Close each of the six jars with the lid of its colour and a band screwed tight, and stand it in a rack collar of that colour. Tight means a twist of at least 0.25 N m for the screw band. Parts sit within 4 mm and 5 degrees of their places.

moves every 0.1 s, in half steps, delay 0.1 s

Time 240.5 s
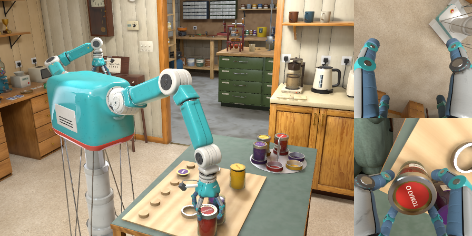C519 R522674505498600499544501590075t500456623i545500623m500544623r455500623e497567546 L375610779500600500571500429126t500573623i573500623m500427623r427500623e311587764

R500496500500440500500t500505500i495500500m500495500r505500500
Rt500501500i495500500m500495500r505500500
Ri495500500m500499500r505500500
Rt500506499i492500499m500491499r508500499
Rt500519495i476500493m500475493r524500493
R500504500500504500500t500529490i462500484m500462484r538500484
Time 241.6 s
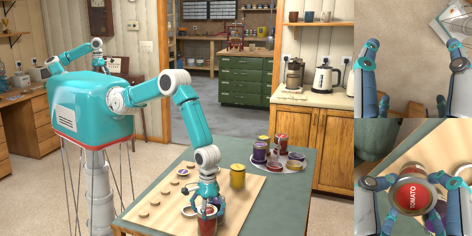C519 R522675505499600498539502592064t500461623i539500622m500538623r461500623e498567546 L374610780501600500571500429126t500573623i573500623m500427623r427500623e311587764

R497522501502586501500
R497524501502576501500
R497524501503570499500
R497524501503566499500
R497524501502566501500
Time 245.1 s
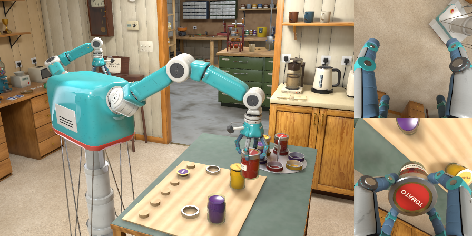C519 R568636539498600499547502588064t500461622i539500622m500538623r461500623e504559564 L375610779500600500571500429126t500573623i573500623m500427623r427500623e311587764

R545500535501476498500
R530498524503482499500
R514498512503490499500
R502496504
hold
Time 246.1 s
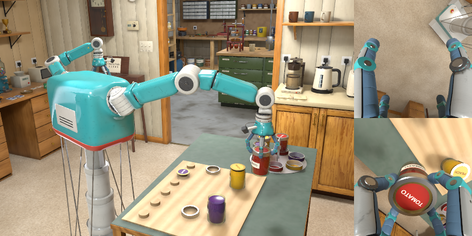C519 R578638547498600500528501596064t500461622i539500622m500538623r461500623e510569566 L375610780500600500571500429126t500573623i573500623m500427623r427500623e311587764

B505500510
B507500513
B508501514
B509501514
B510502513
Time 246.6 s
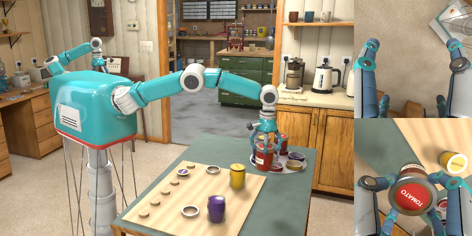C519 R584638556498600499525501597064t500461622i539500622m500538623r461500623e515569572 L373610781500600500573500432126t500573623i573500623m500427623r427500623e309587764

B510502513
B510503512
B510503511
B510504509
B509505508
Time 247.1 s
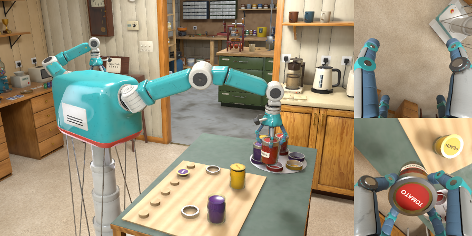C519 R593638571498600499520501598064t500461622i539500622m500538623r461500623e523569582 L370610784500600500577500436126t500573623i573500623m500427623r427500623e307587762

B507505506
B506505505
B505506505
B502506504
B501506503
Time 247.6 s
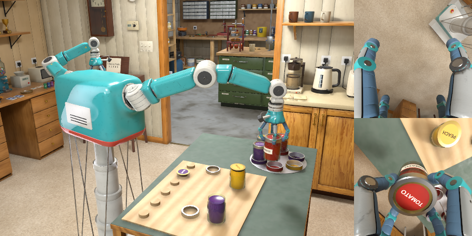C519 R598638578498600499517501599064t500461622i539500622m500538623r461500623e528569589 L369610786500600500579500438126t500573623i573500623m500427623r427500623e306587762

B506506511
B517507526
R503494511 L499500506 B528507536
B533505534
B532504532
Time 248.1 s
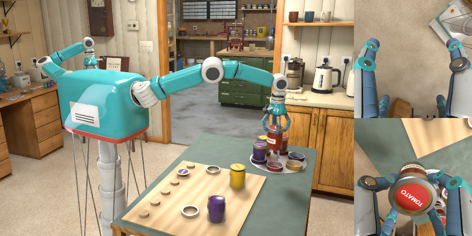C519 R609637609499600499506501600064t500461622i539500622m500538623r461500623e537569608 L358611790501600500585500447126t500573623i573500623m500427623r427500623e300587760

B525505520
R495492493 L498498496 B512507496
L495498497
hold
hold
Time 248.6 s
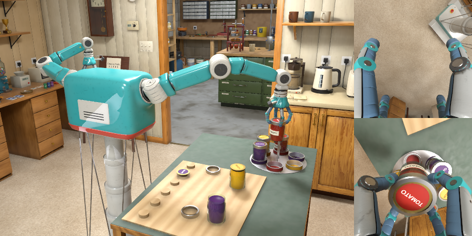C519 R617638627499600499500501600064t500461622i539500622m500538623r461500623e546569627 L356610793500600500588500452126t500573623i573500623m500427623r427500623e299587760

hold
hold
hold
hold
hold
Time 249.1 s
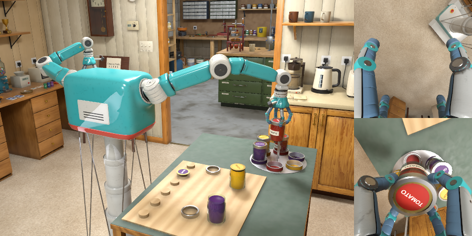C519 R617638628499600499500501600064t500461622i539500622m500538623r461500623e546569627 L356610793500600500588500452126t500573623i573500623m500427623r427500623e299587760

hold
B500500500
hold
hold
R498494499 L498498499
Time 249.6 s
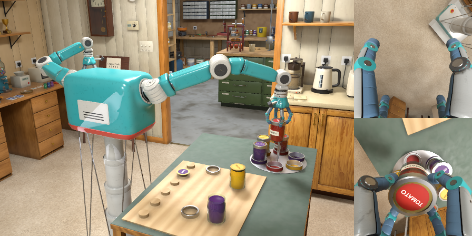C519 R617638628499600499500501600064t500461622i539500622m500538623r461500623e546569627 L356610793500600500588500452126t500573623i573500623m500427623r427500623e299587760

B499500502
B497500505
B496500509
B495500514
B493500517
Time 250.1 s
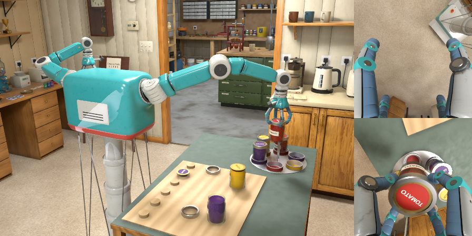C519 R616638628499600499500501600064t500461622i539500622m500538623r461500623e546569626 L355610792500600500588500453126t500573623i573500623m500427623r427500623e298587759

B492500519
B491501521
R497494501 L497498498 B491502522
B491502523
B490502524
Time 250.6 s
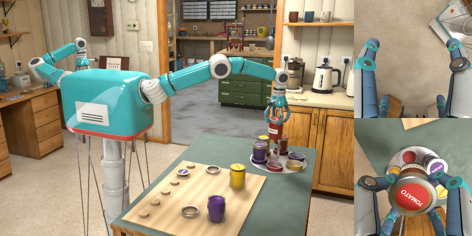C519 R617638635499600499494501600064t500461622i539500622m500538623r461500623e546569629 L346610784500600500591500458126t500573623i573500623m500427623r427500623e292587749

B490503524
B491504524
B492504523
B493505522
B494505520
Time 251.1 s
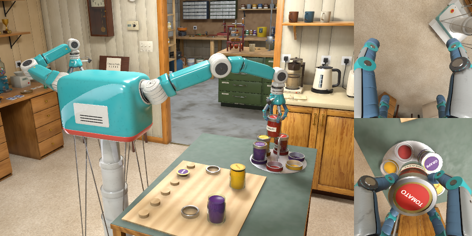C519 R616638642499600499489501599064t500461622i539500622m500538623r461500623e547569632 L338610776500600500593500463126t500573623i573500623m500427623r427500623e286587737

R499494497 B495506517
R499494495 L499496497 B496506513
B498507510
B499507508
B498507507
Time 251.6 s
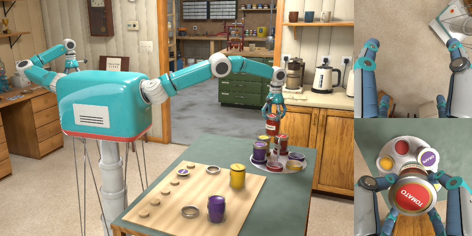C519 R616638647499600499485501599064t500461622i539500622m500538623r461500623e547569635 L334610771500600500594500466126t500573623i573500623m500427623r427500623e282587730

B497508507
hold
hold
hold
hold
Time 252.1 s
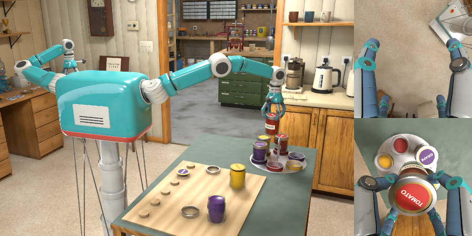C519 R616638649499600499484501599064t500461622i539500622m500538623r461500623e547569636 L332610770500600500595500468126t500573623i573500623m500427623r427500623e281587727

R499494497
hold
hold
hold
hold
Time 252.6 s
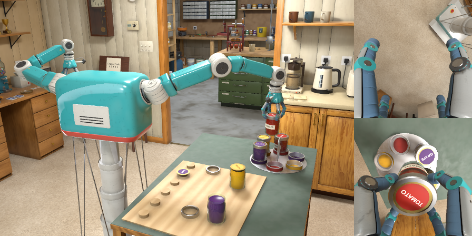C519 R617638649499600499484501599064t500461622i539500622m500538623r461500623e547569636 L332610770500600500595500468126t500573623i573500623m500427623r427500623e281587727

hold
R499494474 L498498499 B500500500
R499492446
R498494418499506497500
R499502409499514497500
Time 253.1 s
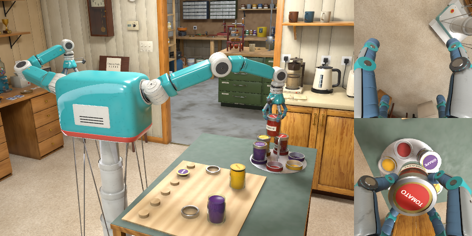C519 R616638641499600499484501599064t500461622i539500622m500538623r461500623e547568633 L332611769500600500595500468126t500573623i573500623m500427623r427500623e281587727

R499514430500516500500
R501520459500514500500
R500514484500510500500
hold
hold
